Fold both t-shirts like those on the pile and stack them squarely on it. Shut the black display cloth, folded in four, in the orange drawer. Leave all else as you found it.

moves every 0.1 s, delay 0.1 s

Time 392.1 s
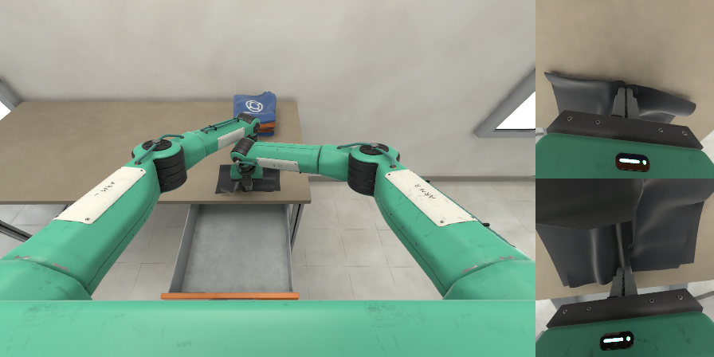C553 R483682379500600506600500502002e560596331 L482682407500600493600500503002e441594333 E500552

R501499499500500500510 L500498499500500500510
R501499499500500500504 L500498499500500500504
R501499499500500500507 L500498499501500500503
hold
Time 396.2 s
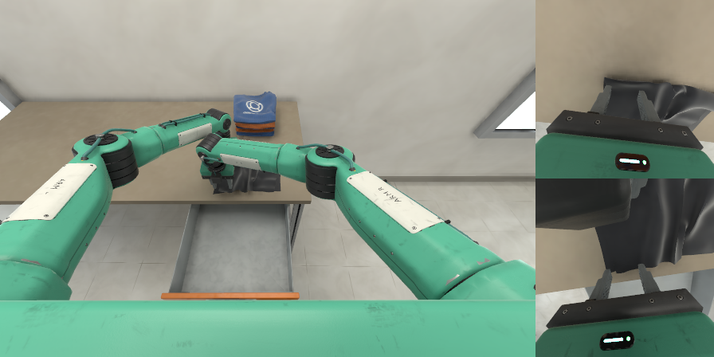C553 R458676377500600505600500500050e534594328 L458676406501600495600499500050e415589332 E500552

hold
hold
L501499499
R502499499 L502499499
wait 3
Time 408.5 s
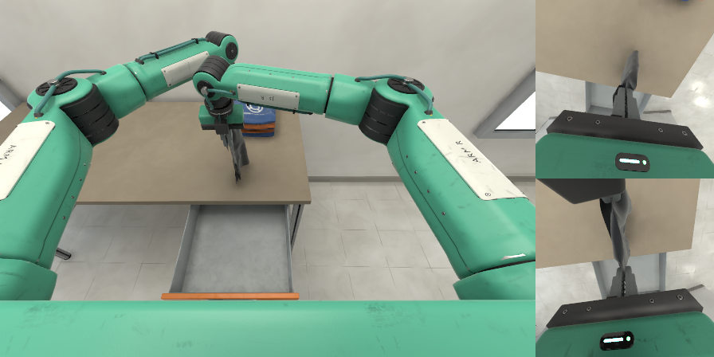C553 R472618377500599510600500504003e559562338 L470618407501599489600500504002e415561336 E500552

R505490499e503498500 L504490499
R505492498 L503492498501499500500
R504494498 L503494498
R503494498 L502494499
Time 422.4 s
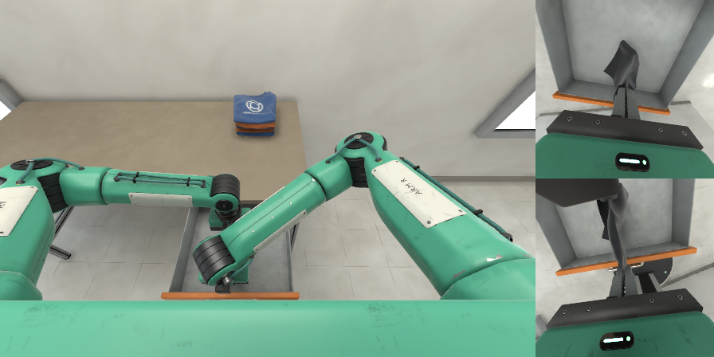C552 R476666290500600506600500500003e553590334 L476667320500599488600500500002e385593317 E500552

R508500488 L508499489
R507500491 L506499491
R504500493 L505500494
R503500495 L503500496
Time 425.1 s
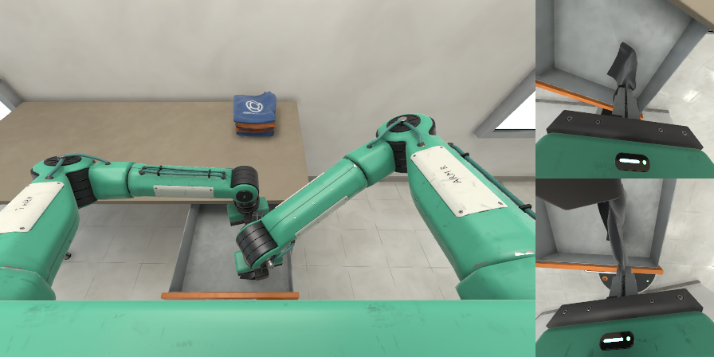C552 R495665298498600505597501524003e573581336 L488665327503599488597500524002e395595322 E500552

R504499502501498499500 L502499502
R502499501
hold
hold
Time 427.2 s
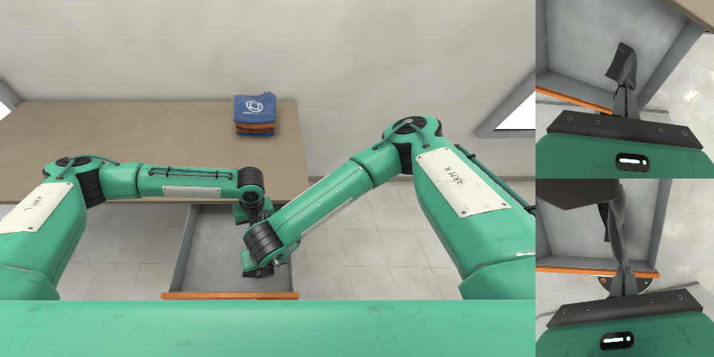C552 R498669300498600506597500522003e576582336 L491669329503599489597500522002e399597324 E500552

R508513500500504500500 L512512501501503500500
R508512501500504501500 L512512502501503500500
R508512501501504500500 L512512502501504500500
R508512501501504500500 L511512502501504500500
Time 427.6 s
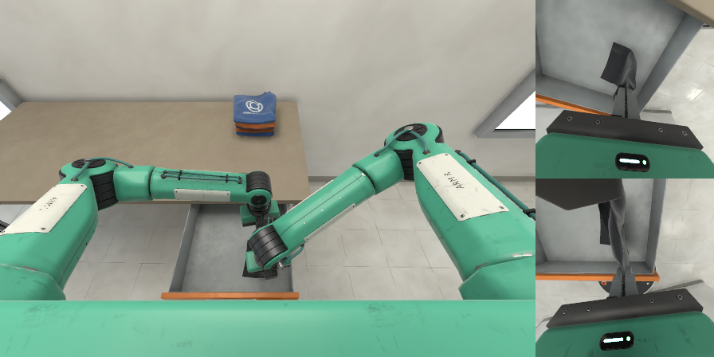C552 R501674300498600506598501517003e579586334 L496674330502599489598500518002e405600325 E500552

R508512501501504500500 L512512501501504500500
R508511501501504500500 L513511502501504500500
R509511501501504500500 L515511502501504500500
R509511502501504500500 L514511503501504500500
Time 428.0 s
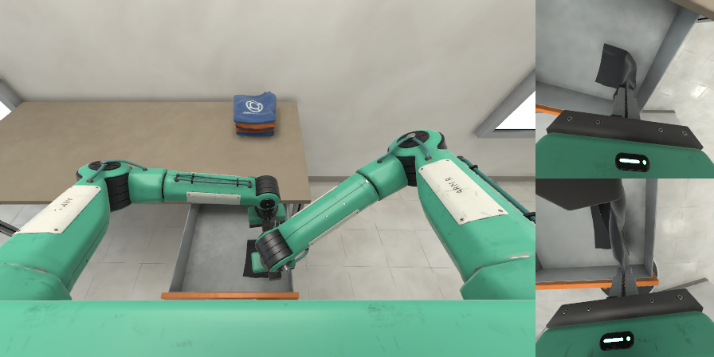C552 R505680301499600508599500512003e582589333 L501679331501599490599500512002e411603325 E500552

R509512502501504500500 L514511502501505500500
R507512502501505501500 L512512502501505500500
R505512502501505501500 L509513502502504500500
R503513502501504500500 L506513503502504500500
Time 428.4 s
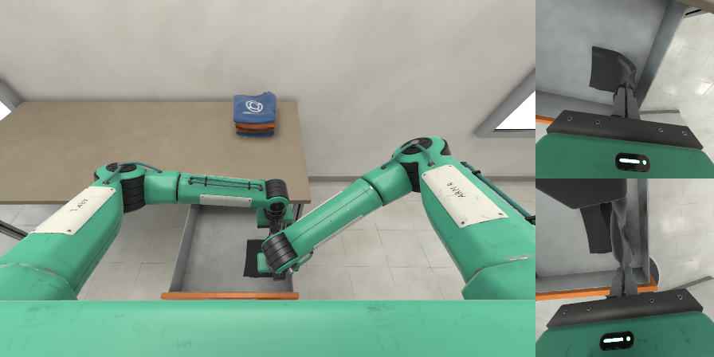C552 R508685302499600509600501505003e586592331 L507685332500600491600500505002e418605326 E500552

R501514502502503500500 L503513502502504500500
R499514502502503500500 L500514502
R498514501 L500514501501502499500e504503499
R498512501501502500500 L500512501501502499500
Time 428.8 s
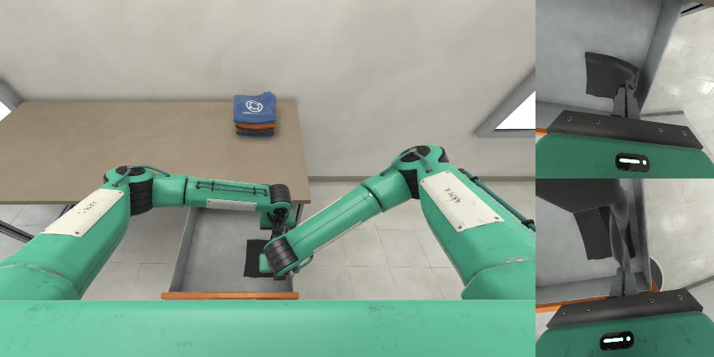C552 R509691303499599511600501500003e586596329 L508691333500600493600500501002e421608325 E500552

R498510501501502500500 L500509501501502500500
R498508500 L500508501501502500500
R498506500501501500500 L500506501
R498504500 L500504500
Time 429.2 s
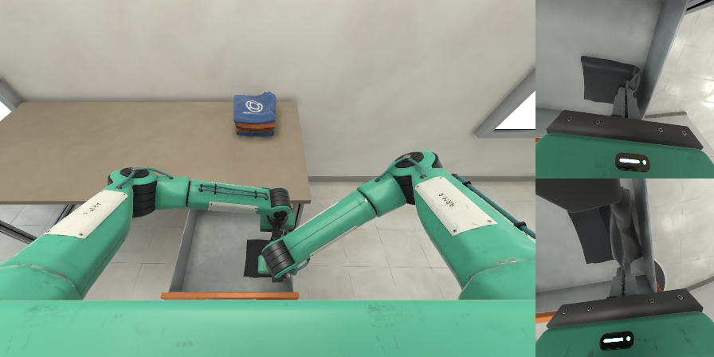C552 R508696304500599512600501498003e585600328 L509696334500600494600500498002e422609325 E500552

R499502499
L500500500
hold
hold
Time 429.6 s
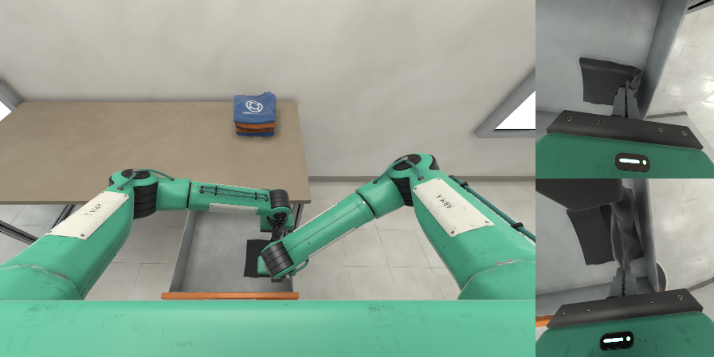C552 R508697304500599513600501497003e584601328 L509697334500600494600500497002e422609325 E500552

hold
hold
R499499499
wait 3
R498500499 L499500499
R497501499 L497501499
R496503500 L496503499501500500500
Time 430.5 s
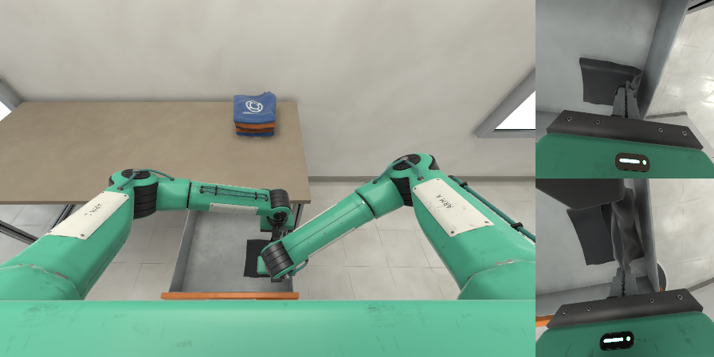C552 R507697304500599513600501497003e584601328 L508697334500600494600500497002e422609325 E500552

R496504500 L495504500
R494505500 L494505500
R493506500 L492506500
R492507501 L491507500
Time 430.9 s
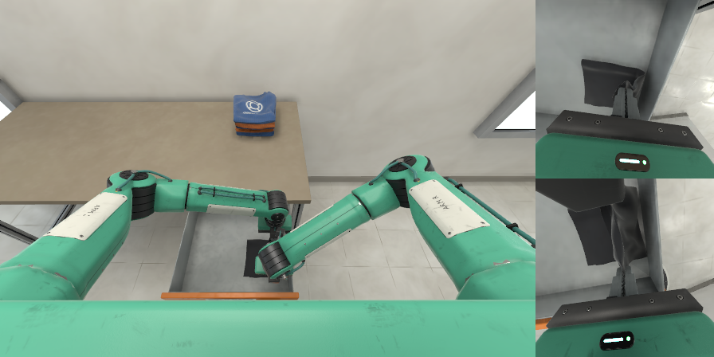C552 R506699305500599513600501497003e582602328 L507698335500600495600500497002e421610324 E500552

R491507501501499499500 L490508500501500500500
R491508500 L489509500
R491508500 L489509500501499501500
R490508500 L490508501
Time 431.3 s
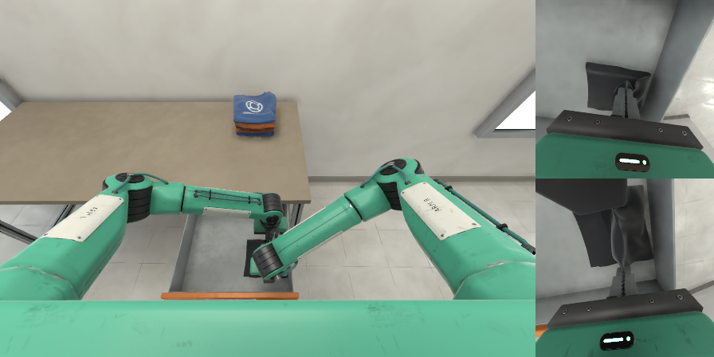C552 R502702305501599514600500498003e578605327 L503702335500600496600500497002e418611323 E500552

R490508501 L491507501
R491508500501499500500 L490508500
R490508500 L489508500501499499500
R490508500 L489508500
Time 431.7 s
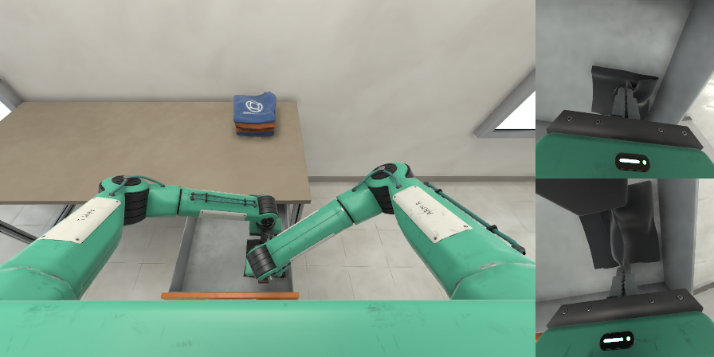C552 R498706306501599514600500498003e573607326 L498706336499600496600501498002e416612322 E500552

R491508500 L490508500
R491508500500499501500 L491509500
R492509500 L491509500
R493509500 L492509500
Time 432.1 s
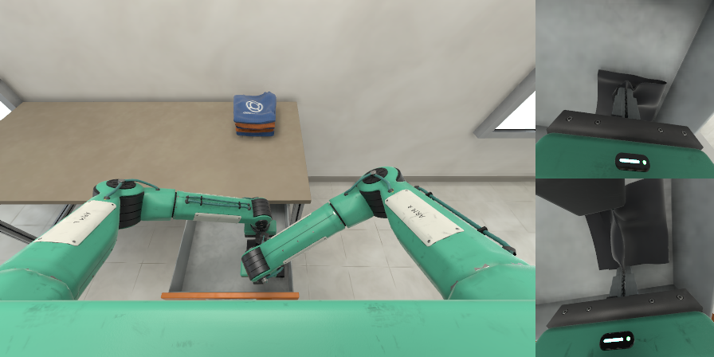C552 R494710306500599514600500499003e569610325 L494710336500600497600500499002e413613320 E500552

R494509499 L494509500
R495507500 L495507500
R497506500 L497506500
R498504499 L498504499
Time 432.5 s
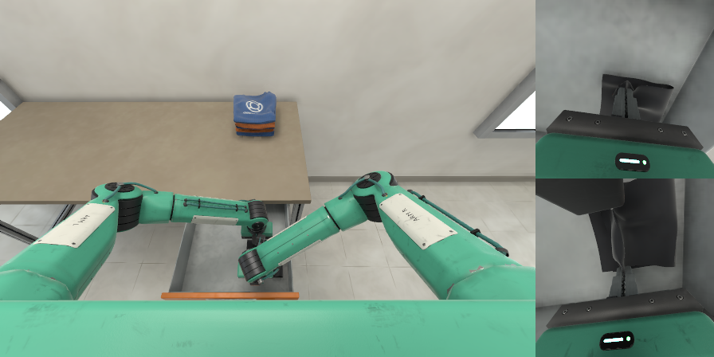C552 R491714306500599514600500500003e567612324 L491714336500600497600500499002e411615319 E500552

R498503499 L499503499
hold
hold
hold
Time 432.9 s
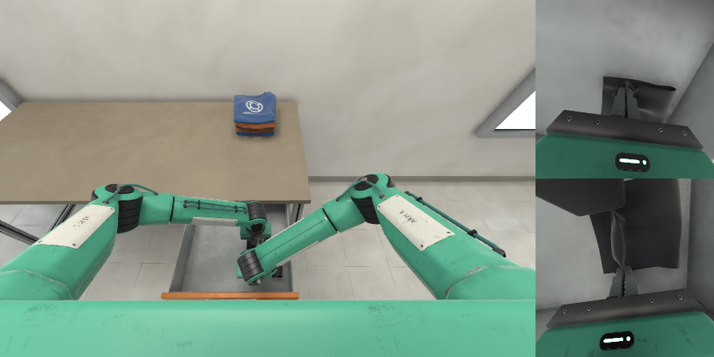C552 R490716306500599514600500500003e566613323 L490716336500600497600500499002e411615318 E500552

hold
R501501500501500499500 L500500500500499501500
R502503501501500498500 L501503500
R503505502 L502506500500499500500
R503506501 L503507499
R503506500 L503506499
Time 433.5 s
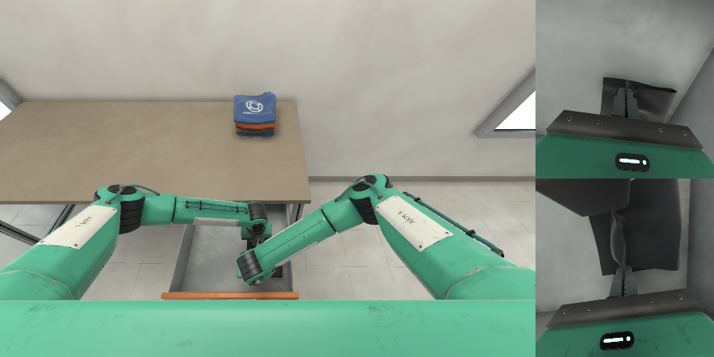C552 R491717307502599515600498500003e565614323 L491717337500600496600501500002e413616318 E500552

R502505499 L502504499
hold
L500500499
L500499499
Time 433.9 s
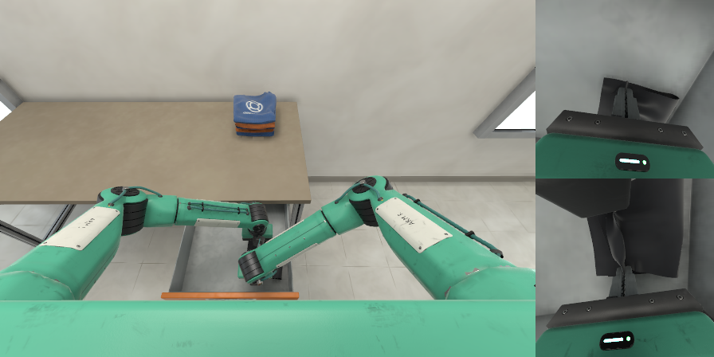C552 R491719307502599515600498500003e565615323 L491719337500600497600500501002e414617318 E500552

hold
L500500499
R501500500
R500501500500500500504 L500500499500500500510
R499501499 L499500499500500500505
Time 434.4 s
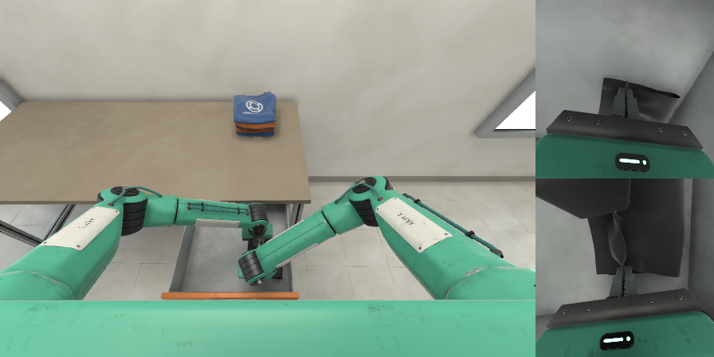C552 R492719308502599515600498500004e565615323 L491719337500600497600500501002e414617318 E500552

R497500499500500500505 L498500499500500500506
R497500499 L497499499500500500497
R498501499500500500505 L497500499
R498501499 L497500500
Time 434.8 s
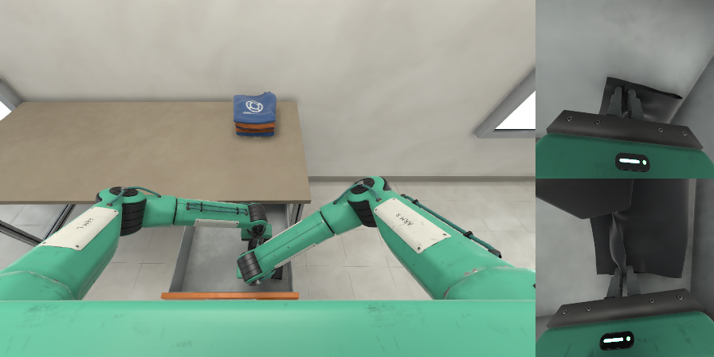C552 R491720307502599515600498500009e564615322 L491719336500600496600500501012e413617317 E500552

R498501500500500500504 L497501500500500500510
R497501500 L497500500500500500510
R497501500500500500505 L498500499500500500511
R498500499 L498500499
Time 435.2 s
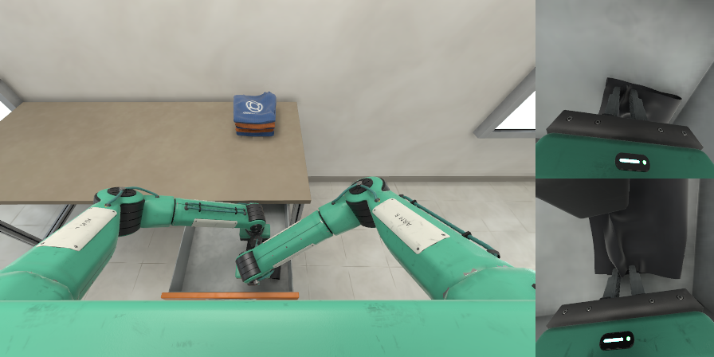C552 R489720308502599515600498500022e563615322 L489719337500600496600500501018e412617317 E500552

R498500499500500500505 L498501499501500501509
R498501499 L497501499
R497500499501500500504 L497500499500500500505
R497500499 L497500499
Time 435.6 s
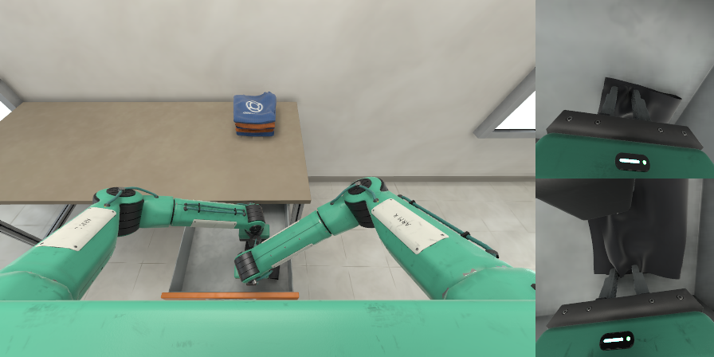C552 R488720308502599515600498500027e562616322 L488719337499600497600501501027e411617317 E500552

R497501500500500500505 L497500499500500500505
R498500500 L497500499
R498500499
hold
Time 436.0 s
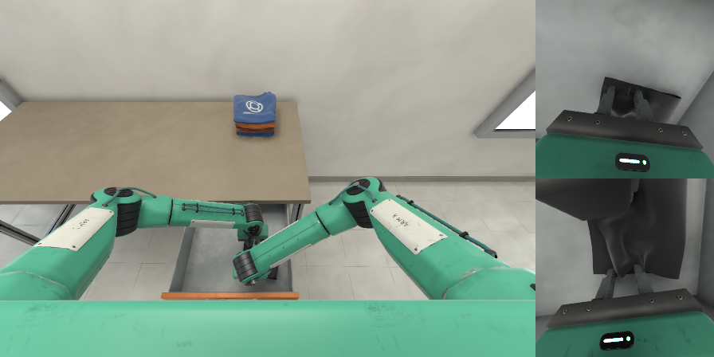C552 R487720308501599515600499500036e561616322 L487719337500600497600500501036e410617317 E500552

hold
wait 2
R501499500500500500503 L499499499500500500503
R501497500 L499497499
R501494499 L499495499
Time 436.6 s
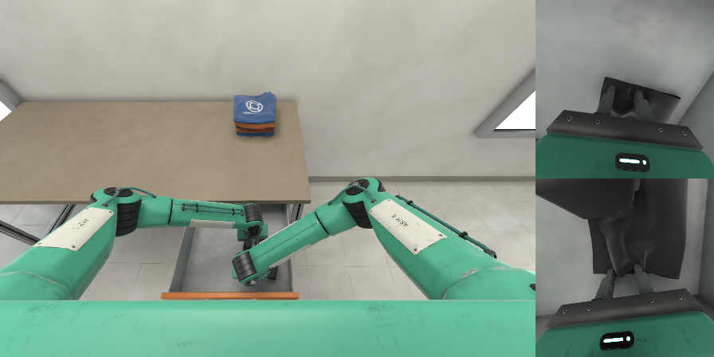C552 R487720307501599515600499500039e561616322 L487719337500600497600500501039e410617317 E500552

R500491499 L500492499
R500489499499500501504 L500489499499500500503
R500487499 L500487499
R501485498 L500486499
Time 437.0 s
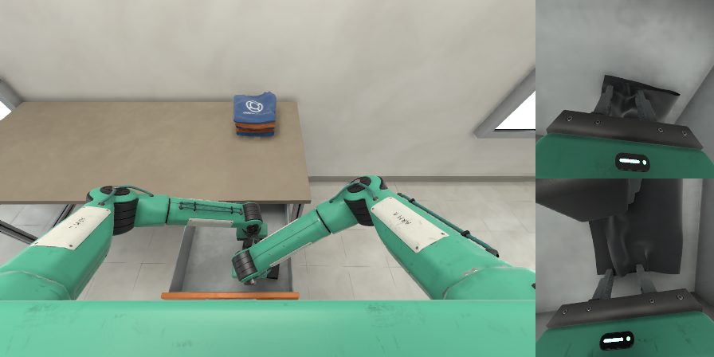C552 R487717307501599515600499500043e562614323 L487717336500600497600500501042e409615317 E500552

R500483498499500500500 L500484498499501500500
R500482497 L499482498
R500480497499500500500 L500479497499500500500
R500479496498500500500 L500478497498500500500
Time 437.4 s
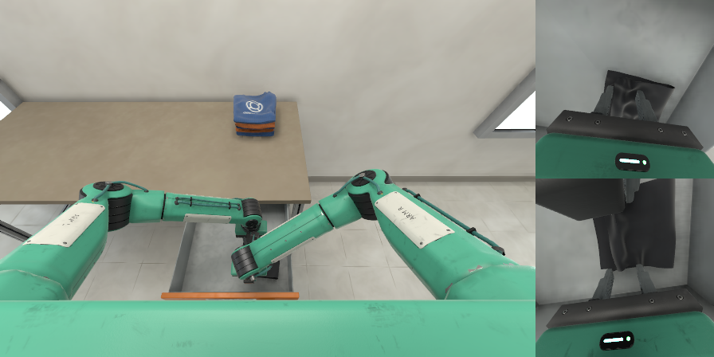C552 R487711307500599513600500500043e563611325 L486711336500600495600500500042e406612318 E500552

R500480496 L500479497
R500483496 L500483498499500500503
R500487497 L500487498
R500491498 L500491499
